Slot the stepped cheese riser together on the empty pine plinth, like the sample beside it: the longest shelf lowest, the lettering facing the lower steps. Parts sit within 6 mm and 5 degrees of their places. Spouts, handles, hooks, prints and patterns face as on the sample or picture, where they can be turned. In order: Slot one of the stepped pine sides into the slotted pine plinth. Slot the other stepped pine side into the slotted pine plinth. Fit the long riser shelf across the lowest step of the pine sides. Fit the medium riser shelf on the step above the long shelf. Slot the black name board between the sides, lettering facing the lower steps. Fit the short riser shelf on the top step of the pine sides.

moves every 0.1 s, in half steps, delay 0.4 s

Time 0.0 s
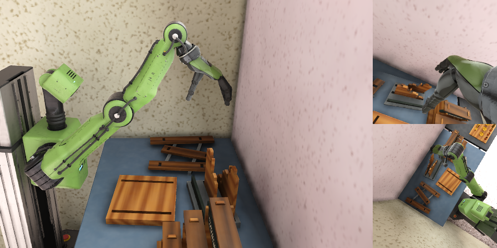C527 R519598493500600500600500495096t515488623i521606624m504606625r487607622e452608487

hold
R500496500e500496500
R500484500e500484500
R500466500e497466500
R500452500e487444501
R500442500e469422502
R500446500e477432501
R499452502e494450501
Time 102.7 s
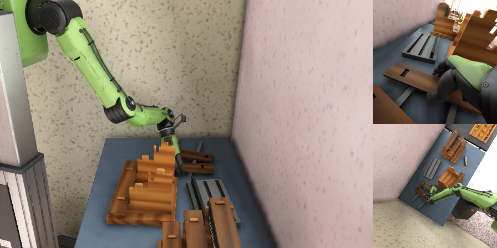C527 R501695545535594502502501400048t515514624i524577625m506577625r490541558e447620515

R492416524500464497500
R488414523501462496500
R482414521501462496500
R479416519501462496500
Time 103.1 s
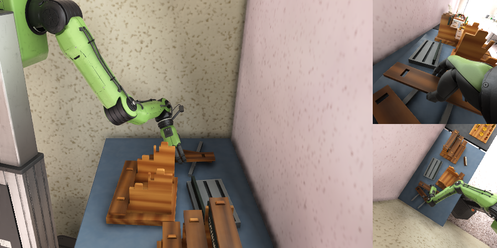C527 R502683547537593506513501401048t515514624i524577625m506577625r490542557e448618509

R479418519499462494500
R479420519499464494500
R481428516500466493500
R485440514500470493500
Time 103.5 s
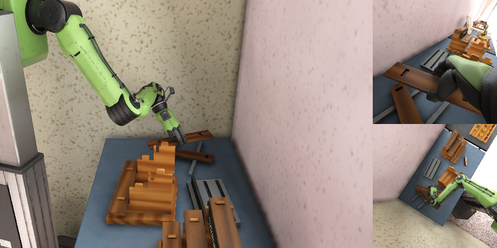C527 R498665552537592516540500408048t515514624i524577625m506577625r490543556e453613499

R487454511499478494500
R491468508501486496500
R495482506500492497500
R498492503
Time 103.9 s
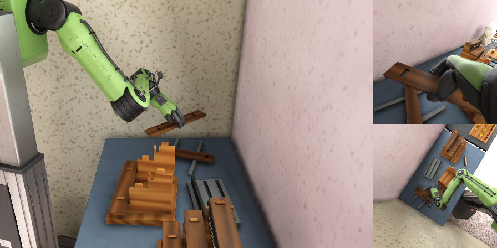C527 R494649556536590526562497422048t515514624i524577625m506577625r490543556e459605492

hold
hold
hold
hold
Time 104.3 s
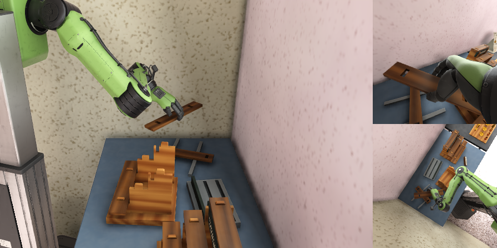C527 R493643558535589529570495428048t515514624i524577625m506577625r490543556e462601489

B493500498
B482500494
B468500489
B457501484
B447501480
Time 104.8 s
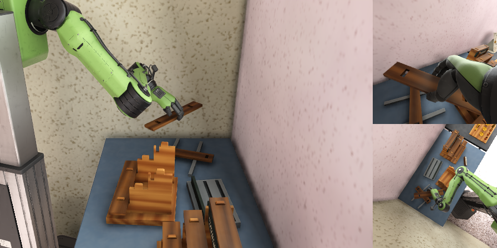C527 R493643558536589529570495428048t515514624i524577625m506577625r490543556e462601490

B440501479
R498498499 B437501479
B436501478
B439501479
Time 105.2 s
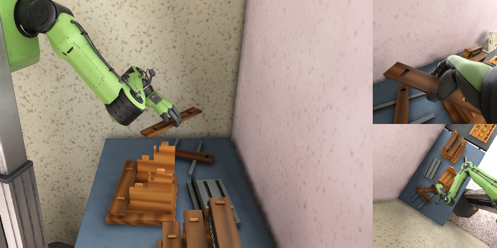C527 R490643539536589527567495426048t515514624i524577625m506577625r490543556e458601475

B444501481
B452501484
R501500506500500500500 B462501487
Rt501529493 B474501492
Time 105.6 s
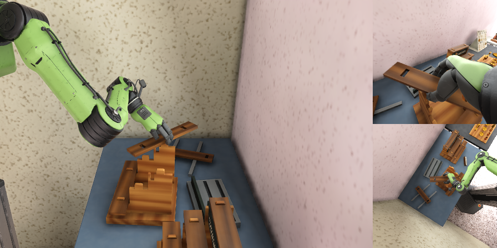C527 R484643505538589525562495422048t515514624i524577625m506577625r490543556e448601444

B487500497
hold
hold
hold
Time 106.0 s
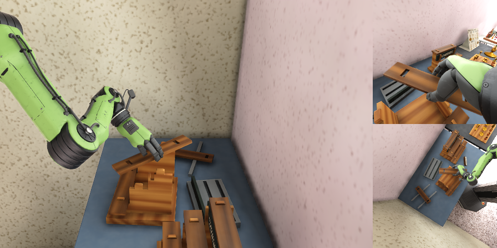C527 R478642480540589524558496419048t515514624i524577625m506577625r490543556e439601419

hold
hold
R497498500500496500500
R495500506503492500500
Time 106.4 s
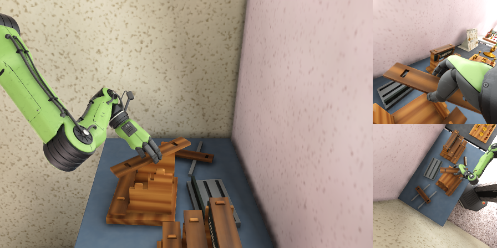C527 R477643479539589523558495419048t514514624i524577625m506577625r490543556e437601415

R492502511502486501500
R487502515500478503500
R483502520500470503500t503529494m500486496
R479504525502466504500
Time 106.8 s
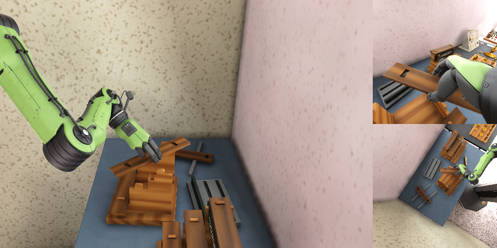C527 R477642479539589524560495420048t514514624i524577625m506577625r490543556e437601415

R479506529499464504500
R479506529499462504500
R477508528499462504500
R475510524499462504500
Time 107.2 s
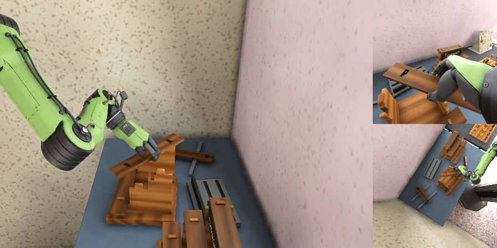C527 R474643483532589532573497432048t514514624i524577625m506577625r490543556e438598412

R475514521499462504500
R476518519498462503500
R481526519495464504500
R488536516495464504500t504529494
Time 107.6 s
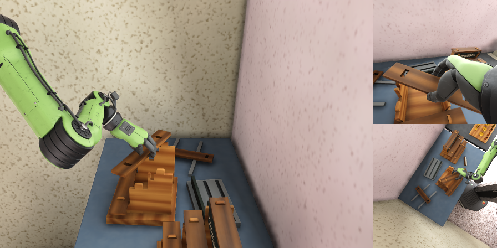C527 R469645489520590538589500454048t514514624i524577625m506577625r490543556e438595409

R503546510494470501500
R514550505493476500500
R518542503496484499500
R514528501496492499500
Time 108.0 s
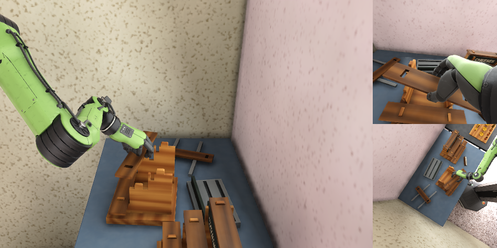C527 R464650493507592539598501481048t514514624i524577625m506577625r490543556e438592406

R507512500
hold
R500500500
hold
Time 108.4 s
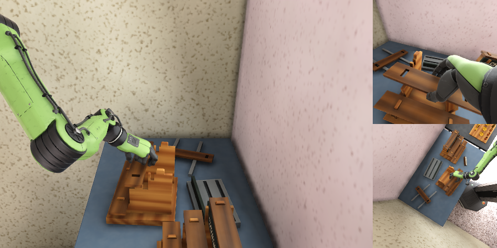C527 R467659494501593536600501497048t515514624i524577625m506577625r490543556e435595406

hold
R502506501500498500500
R503514502
R502518501499498502500
R502514501
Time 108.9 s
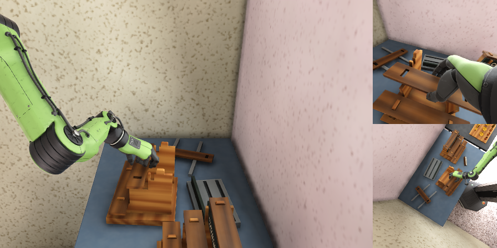C527 R467661494501594535600501497048t515514624i524577625m506577625r490543556e434596406

R501510498
R500506497
hold
R500502497
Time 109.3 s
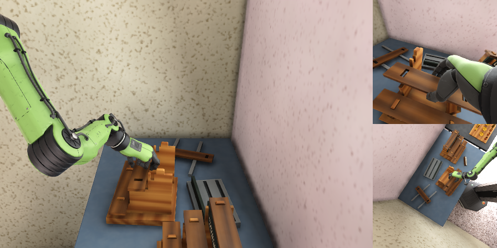C527 R468664494499594535600501498048t515514624i524577625m506577625r490543556e432598407

R500502500
R499502502
R500502503
R500502503502500501500
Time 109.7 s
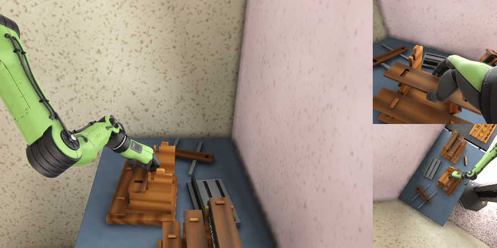C527 R468665494499594535600502498048t515514624i524577625m506577625r490543556e432599407

R500502500
R498502499
R498502499
hold
